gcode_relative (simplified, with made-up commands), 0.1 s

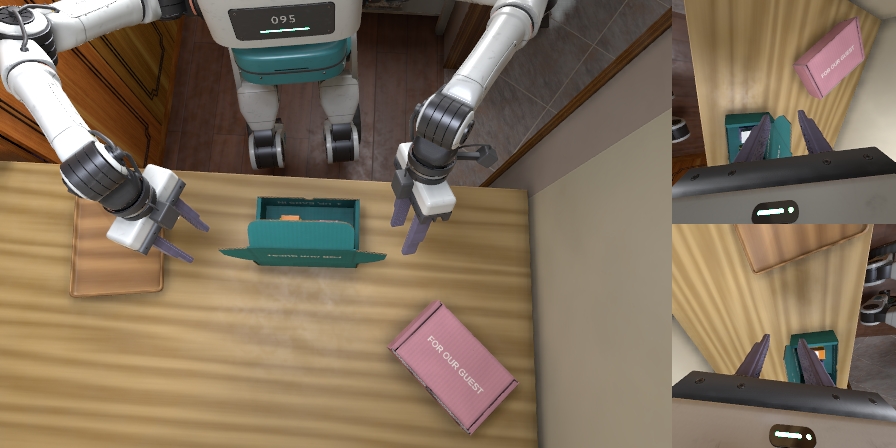R 567 -198 186, 20 19 -96, -88 46 -9, 52. L 592 185 205, 40 -12 -91, 91 16 38, 52. Base. Camera 736 45 983, -22 3 -98, 9 100 1

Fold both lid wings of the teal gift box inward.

T2 G91 G1 X2.7 Y-1.3 Z-3.8 A-1.4 B3.5 C1.4 S51.5
